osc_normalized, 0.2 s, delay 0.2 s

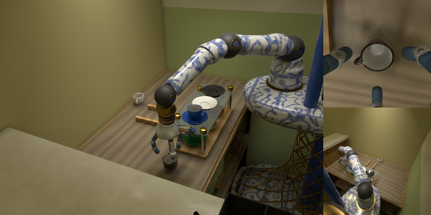R 382 548 102, 0 0 -100, 33 94 0, 79, tips 0 -48 146, 41 23 146, -41 24 146. Base. Camera -32 1288 839, 43 -73 -53, -88 -46 -7

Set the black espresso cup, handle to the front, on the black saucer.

[0.000, 0.000, -0.100, 0.000, 0.000, 0.000, -0.12, 0.000, 0.000, 0.000, 0.000, 0.000, 0.000, 0.000, 0.000, 0.000, 0.000, 0.000, 0.000]
